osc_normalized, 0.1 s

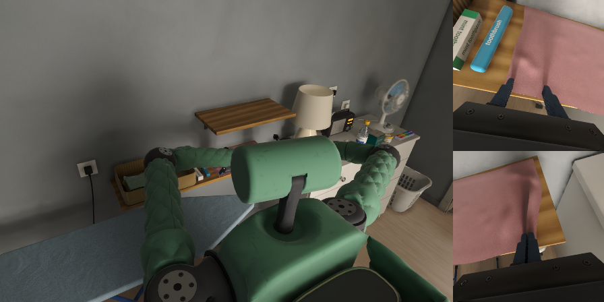R 864 -646 17, 62 0 -79, 0 -100 0, 2. L 865 -354 18, 61 0 -79, 0 -100 0, 58. Base. Camera -256 344 975, 72 -45 -53, -50 -86 4

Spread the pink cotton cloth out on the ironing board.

[0.000, 0.000, 0.000, 0.000, 0.000, 0.000, 0.98, 0.005, 0.000, -0.005, 0.000, 0.000, 0.000, -0.06, 0.000, 0.000, 0.000]
